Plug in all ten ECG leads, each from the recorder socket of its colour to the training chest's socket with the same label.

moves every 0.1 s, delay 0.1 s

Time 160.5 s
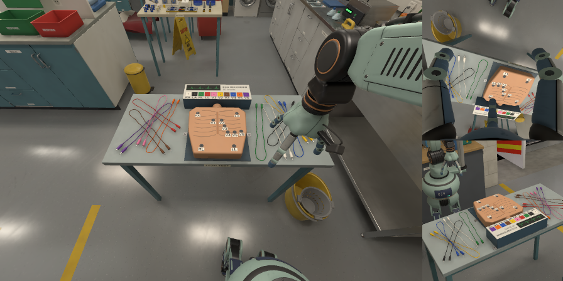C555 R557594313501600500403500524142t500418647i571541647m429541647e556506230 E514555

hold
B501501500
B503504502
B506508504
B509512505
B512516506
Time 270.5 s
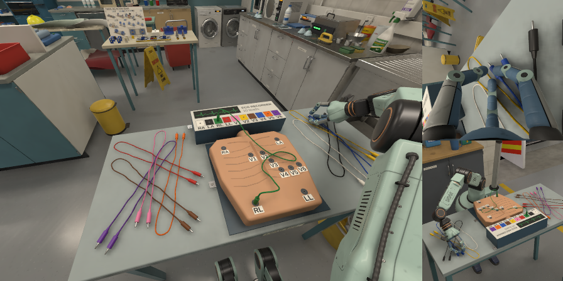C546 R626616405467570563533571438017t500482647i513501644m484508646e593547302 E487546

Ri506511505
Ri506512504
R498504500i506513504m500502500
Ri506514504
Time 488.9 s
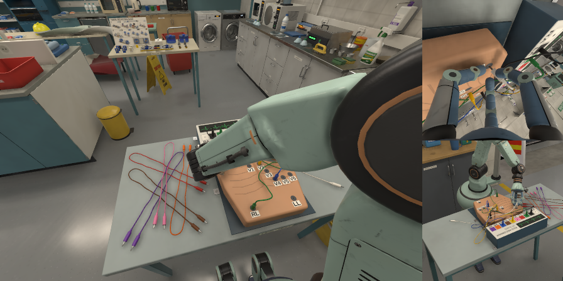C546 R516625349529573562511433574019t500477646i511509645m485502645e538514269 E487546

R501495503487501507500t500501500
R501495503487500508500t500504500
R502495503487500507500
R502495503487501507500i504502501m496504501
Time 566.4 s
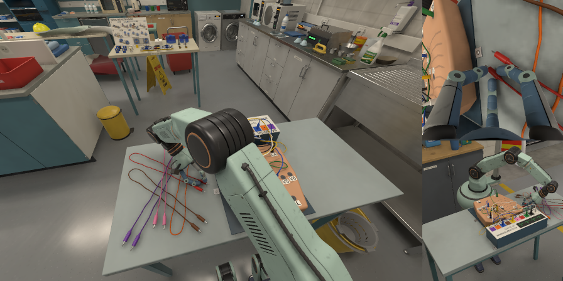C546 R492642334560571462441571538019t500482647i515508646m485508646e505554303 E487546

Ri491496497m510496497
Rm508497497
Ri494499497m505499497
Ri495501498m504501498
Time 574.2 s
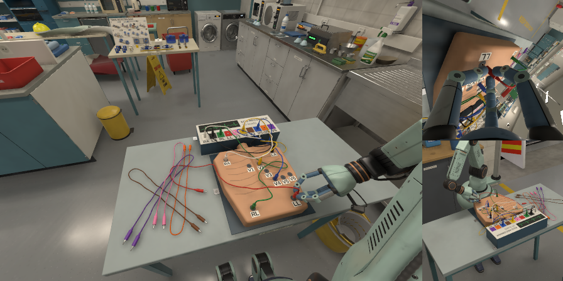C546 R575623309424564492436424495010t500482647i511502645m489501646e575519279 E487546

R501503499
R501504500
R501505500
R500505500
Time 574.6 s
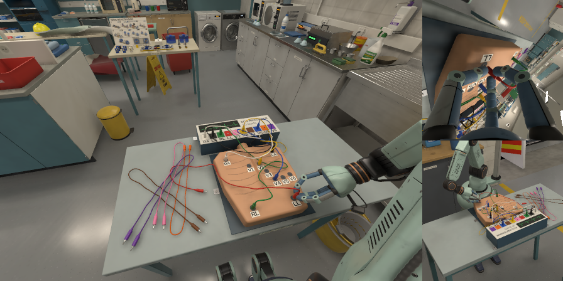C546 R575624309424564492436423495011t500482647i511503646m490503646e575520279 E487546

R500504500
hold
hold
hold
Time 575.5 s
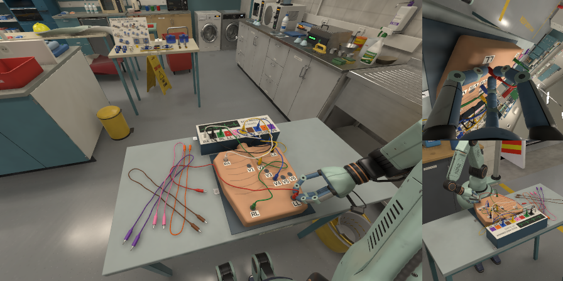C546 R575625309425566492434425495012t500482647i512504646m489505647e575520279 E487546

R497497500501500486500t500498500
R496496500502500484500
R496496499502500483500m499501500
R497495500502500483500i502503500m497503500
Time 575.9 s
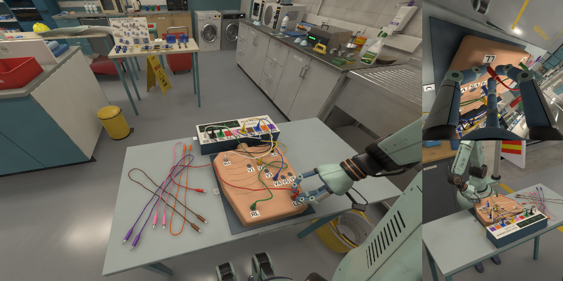C546 R575624309441580494420441493019t500479647i515505646m486506646e566515272 E487546

R497495500502500483500i502504500m497503500
R496496500502500483500t500501500
R496497499501500483500
R497497499501500483500m499501500
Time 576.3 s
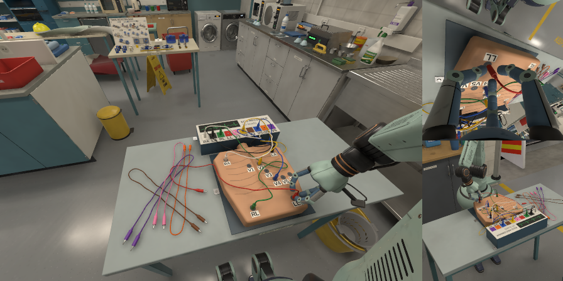C546 R574622309463593496407463492023t500480647i517509646m484509646e554511261 E487546

R497496500502499483500i500501500
R496496500502499483500
R497497500502500485500
R498498500501500488500
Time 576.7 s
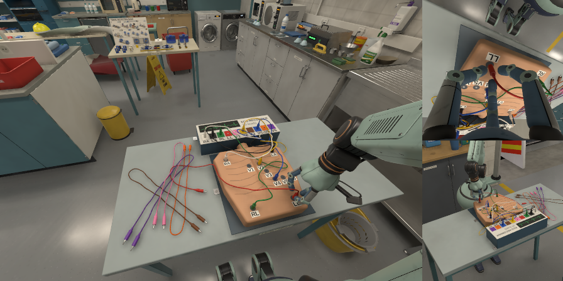C546 R573621309489599499401488490023t500480647i517510646m483510646e547509249 E487546

R498498500501500492500
R499499500501500495500
R500500500500500497500
hold
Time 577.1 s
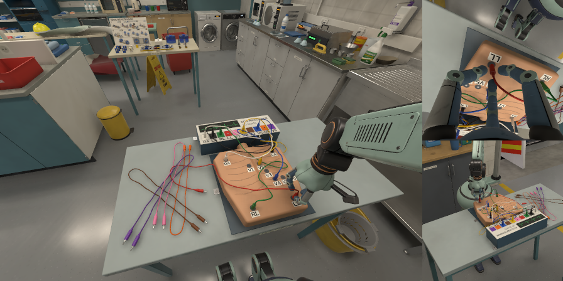C546 R573620309500600501400500490023t500480647i517510646m483510646e546508243 E487546

hold
hold
R499500501t500506500i496498500m504498500
R498500501
R498500501t500506500i496498500m504498500
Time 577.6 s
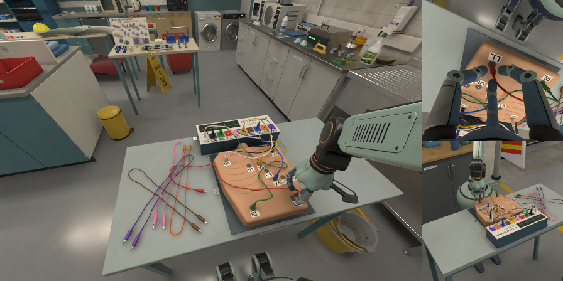C546 R573620310500600500400500490022t500482647i516509646m483509646e546508243 E487546

Rt500506500i496498500m504498500
Rt500506500i496498500m504498500
Rt500504500i496498500m504498500
R501500500t500500499i496497500m504497500
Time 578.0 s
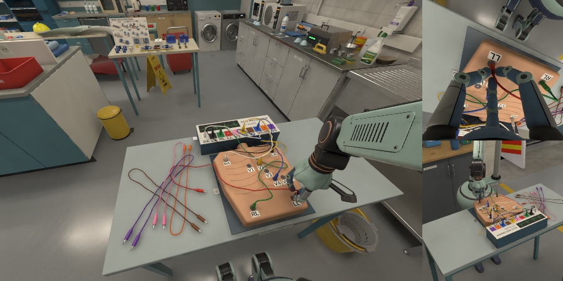C546 R572620310500600500400500490009t500489647i511507647m488507647e546508243 E487546

R502500500i500499500m504497500
R503501501m505497500
R504501501m505498500
Rt500507497i490494495m507496495
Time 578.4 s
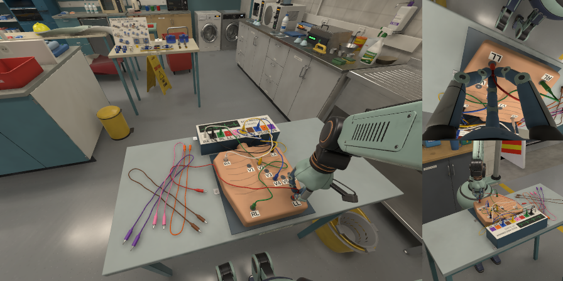C546 R573620310500600500400500490005t500489647i510506647m492504647e546508244 E487546

R501502500t500506497i490495495
R500504500
R500507500t500505498
R500510500
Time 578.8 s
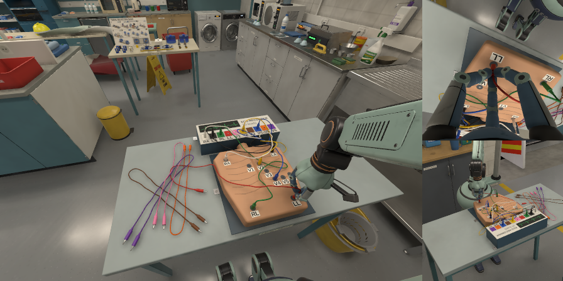C546 R574621310500600500400500490002t500490646i509506646m494503646e547508244 E487546

R500512499m506498497
R500513499i493495497
R501511500
R501511500
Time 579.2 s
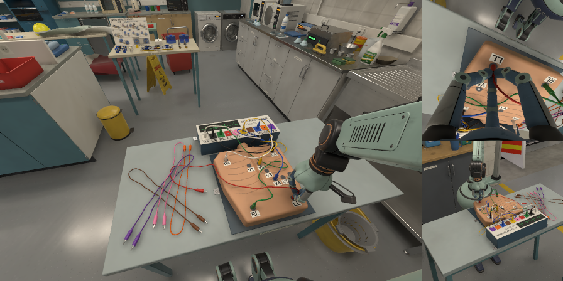C546 R574623310500600500400500490002t500491646i508506645m493503645e547508246 E487546

hold
hold
R500506500
R499502499
R499500499
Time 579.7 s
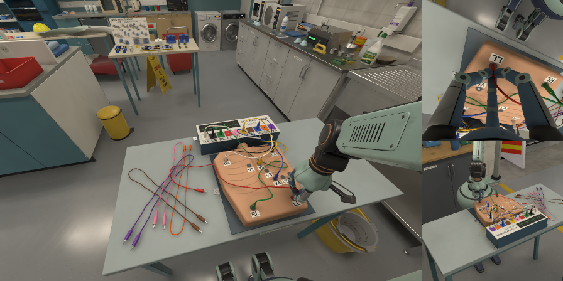C546 R573622310500600500400500490002t500491646i508507646m493503645e547508245 E487546

R500498500
R500498500t500506497i492494496m508497496
Rt500507497i491493495m509496496
Rt500507496i490493494m509496495
Rt500508496i489492493m510495494
Rt500509495i488491492m512494493
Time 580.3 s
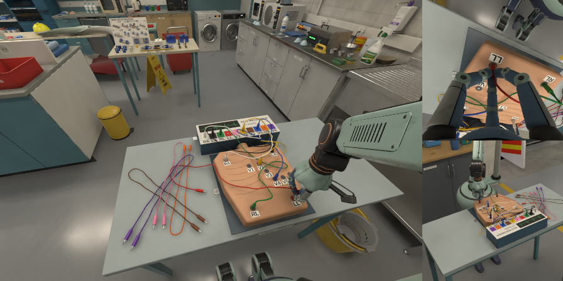C546 R573622310500600500400500490001t500491646i508506646m494502646e547508245 E487546

Rt500510495i487491491m512494492
R500498500t500511494i486490490m513493491
Rt500512494i485490490m514493491
Rt500512493i484489489m515493490
Rt500513493i483489488m516492489
Rt500514492i482488487m517492488
Ri481487486m518491487
Rt500512493i483489488m516492489
Rt500504496i493494494m506498495
Rt500494500i504500499m494505500
Rt500491500i508503500m490507501
Rt500491501i508503501m489507502
Rt500495501m493504501
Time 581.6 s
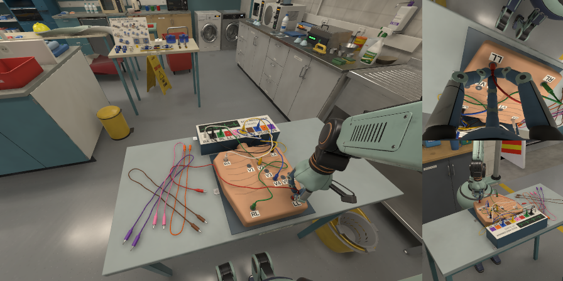C546 R573622310500600500400500490009t500486646i511507645m490505645e547508244 E487546

Rt500499501i502501501m498502501
R500500499
R500498499m501500500
R499495500
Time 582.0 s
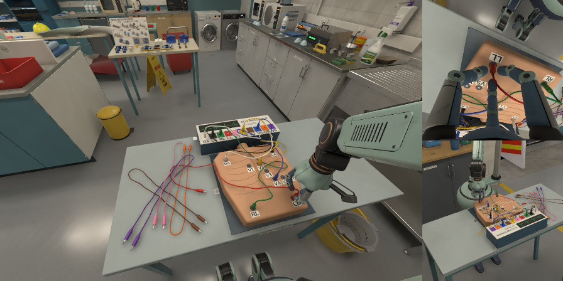C546 R573621310500600500400500490021t500482647i516509647m484509647e547508244 E487546

R496489501
R490482502500501498500
R480479503500502495500
R469481504501503492500
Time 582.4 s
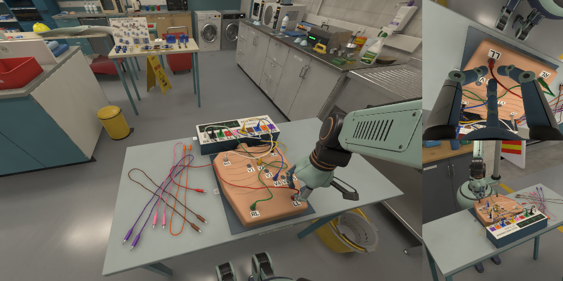C546 R571617310501600500400501491020t500482647i516509647m484509647e546508240 E487546

R462485506501503491500
R458489506500503491500
R456494507500504491500
R452498508500504491500
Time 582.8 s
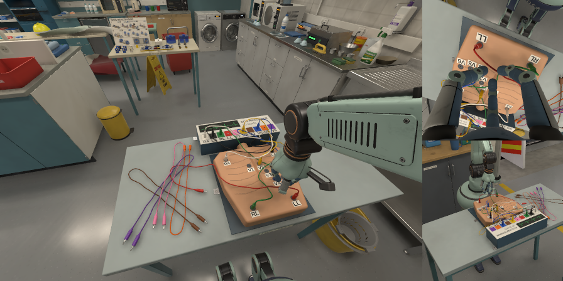C546 R556610313515599501401515495020t500482647i516509647m485509647e552508235 E487546

R448500508500504490500
R447502508499504490500
R446505509499504489500
R445508509499505489500
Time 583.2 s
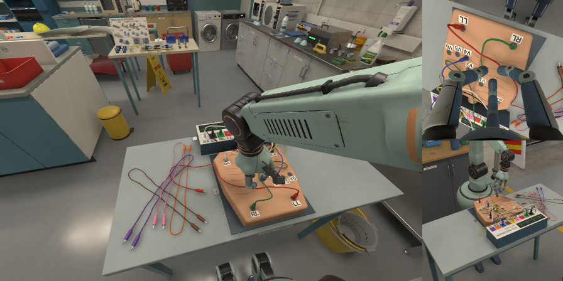C546 R535609316531595500405531501020t500482647i516509647m485509647e554509249 E487546

R445510509499505489500
R446512508499504489500
R447515508499504489500
R449517508499504490500
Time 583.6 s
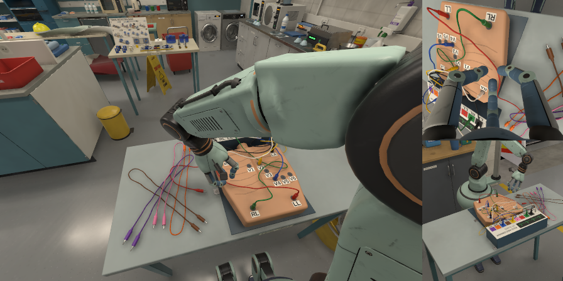C546 R511612320547588497412547507020t500482647i516509647m485509647e536515269 E487546

R449521509499504489500
R451525509499504489500
R457527507498504490500
R465529506498503491500
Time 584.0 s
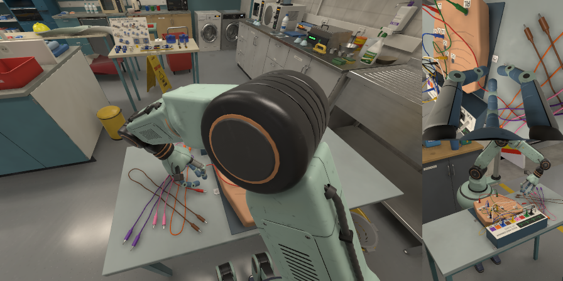C546 R489621323561579492422561511020t500482647i516509647m485509647e513530283 E487546

R477528504499502493500
R487524502499502495500
R494517501
R498510501
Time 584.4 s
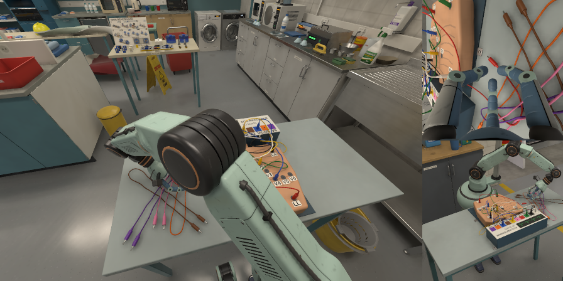C546 R478632325569571487430571513020t500482647i516509647m485509647e498547290 E487546

R500505501
R500502500
R500501500
R500500500
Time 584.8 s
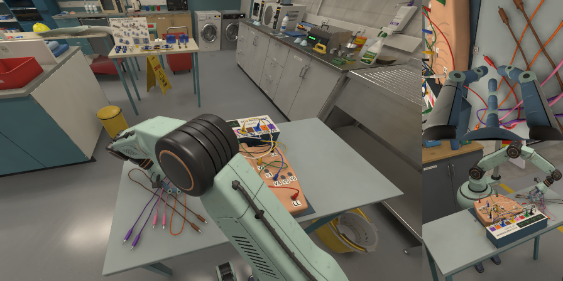C546 R477635325569571487430571513020t500482647i516509647m485509647e497549291 E487546

hold
hold
R510502499
R520505498
R525509498
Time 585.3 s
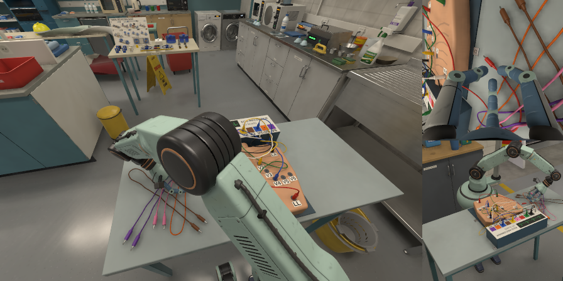C546 R480636325569571487430571513020t500482647i516509647m485509647e498548291 E487546

R522513498500500499500
R515515499
R508513499
R504508500
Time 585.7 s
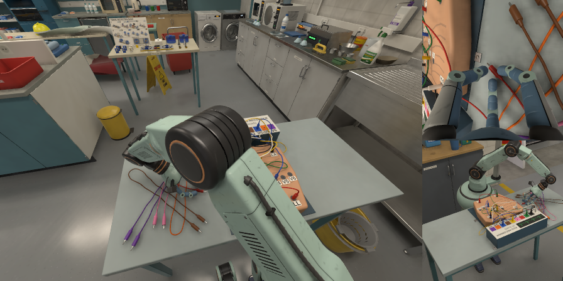C546 R488641324570570487431571513020t500482647i516509647m485509647e501545291 E487546

hold
Rm499501501
hold
Ri494498500m505497500
Ri490496496m509496497
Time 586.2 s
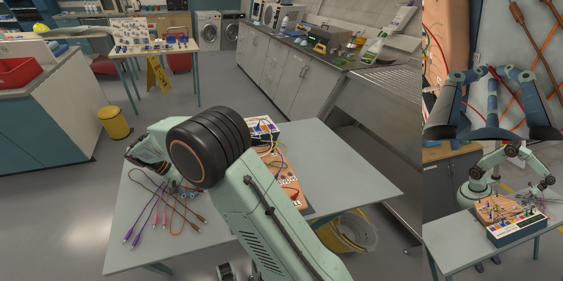C546 R489642324570570487431571513018t500482647i515507646m485508646e501546292 E487546

hold
hold
Ri494499498
hold
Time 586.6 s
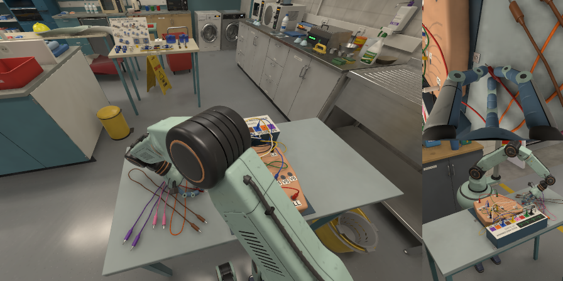C546 R489643324570570487431571513013t500482647i511505645m488505646e501546292 E487546

hold
hold
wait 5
R500501500
hold
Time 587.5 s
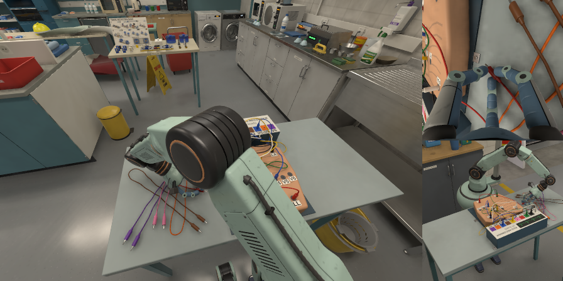C546 R489643324570570487431571513013t500482647i512505646m488505646e501546292 E487546

hold
hold
R500495500
R500491500
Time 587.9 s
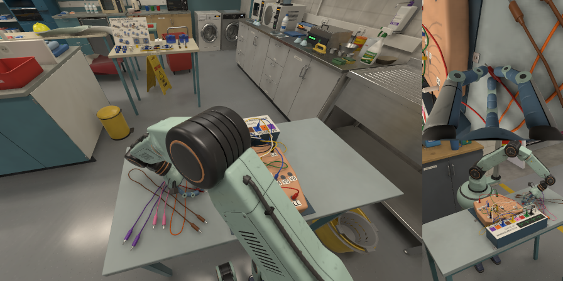C546 R489643324570570487431571513013t500482647i511505646m488505646e501546292 E487546

R500493500
hold
hold
hold
Ri483493491m518492491
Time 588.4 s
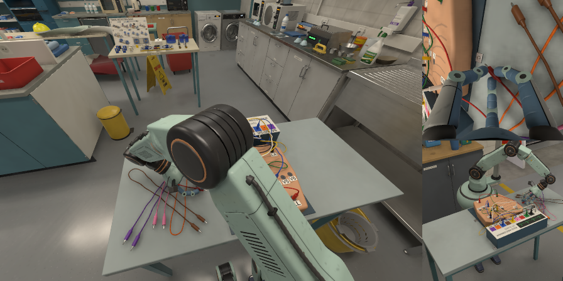C546 R489640324570570487431571513013t500482647i511505646m488505646e502545291 E487546

Ri482492490
Ri482494491m518494491
Ri483498492m516498492
hold
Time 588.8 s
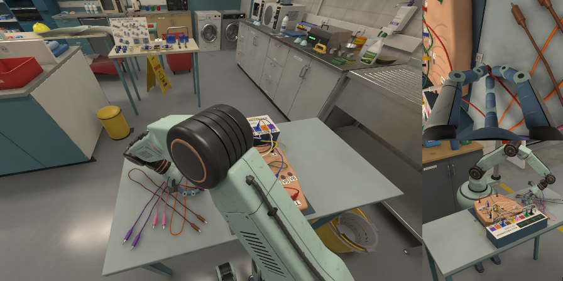C546 R489640324570570487431571513010t500482647i511500645m490500645e502545291 E487546

Rm516499493
hold
hold
hold
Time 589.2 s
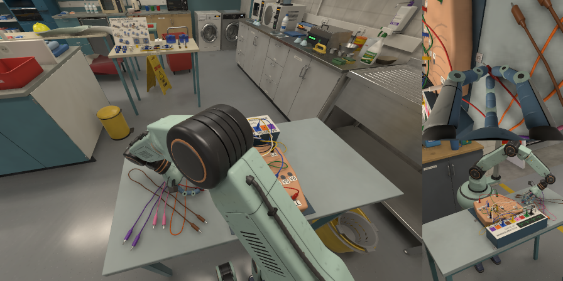C546 R489640324570570487431571513010t500482647i511501645m489501646e502545291 E487546

R500493500500501501500
R500486501501501502500
R502479502502500506500
R503475503502500511500
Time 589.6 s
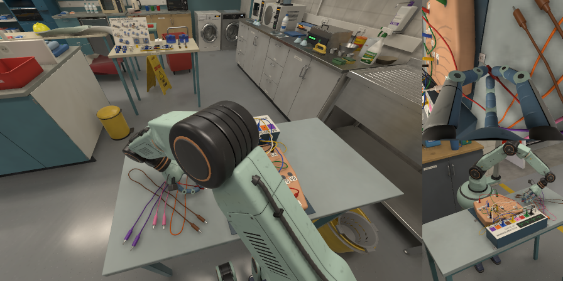C546 R489636324568572487429569514010t500482647i511501645m489501646e503543291 E487546

R506470505503501515500
R509468508503501517500
R511469511503501517500
R513470514504502518500
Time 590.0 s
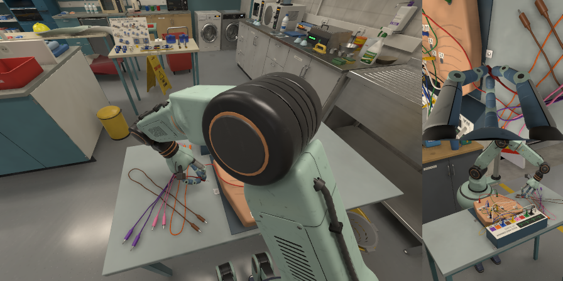C546 R492624327550586490416551517010t500482647i511501645m489501646e516530285 E487546

R515473516504502518500
R517475518504501518500
R518478521504501518500
R519482522504501517500
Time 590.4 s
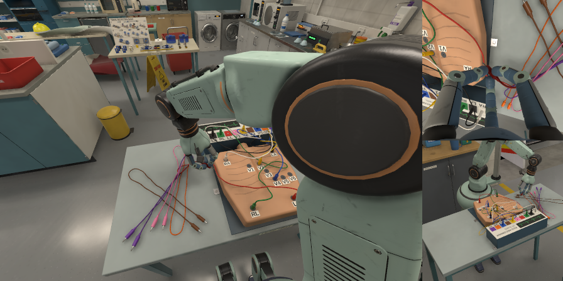C546 R498613335524597495405525521010t500482647i511501645m489501646e532519277 E487546

R521484524505501518500
R522486524505501518500
R522489524505501517500
R522491525505501517500
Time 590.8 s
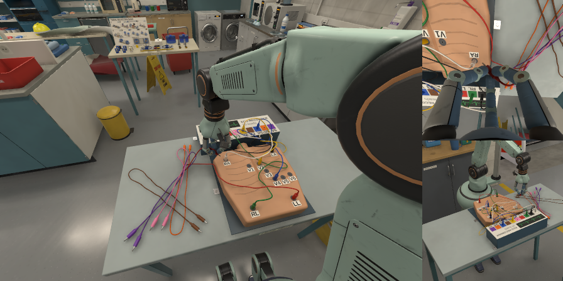C546 R506606345498600501403497523010t500482647i511501645m489501646e542515271 E487546

R523493525505501518500
R524495526505502518500
R524496526505502518500
R523498526505501518500
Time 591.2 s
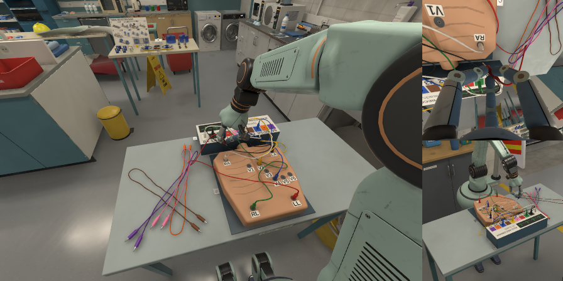C546 R515603356471595508408470524010t500482647i511501645m489501646e547514270 E487546

R523500526506501517500
R523502527506501517500
R521506526506501517500
R519510525506501517500
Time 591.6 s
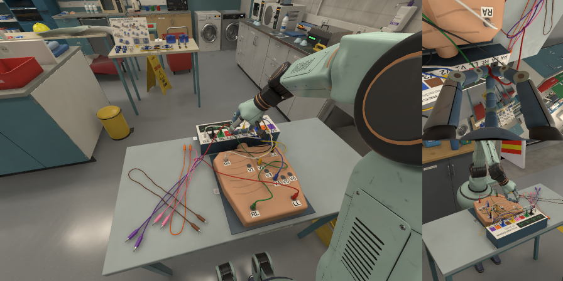C546 R524603368448584516419446522010t500482647i511501645m489501646e551516277 E487546

R513513523505501516500
R506515521504502514500
R498516518503502510500
R493516515502501505500
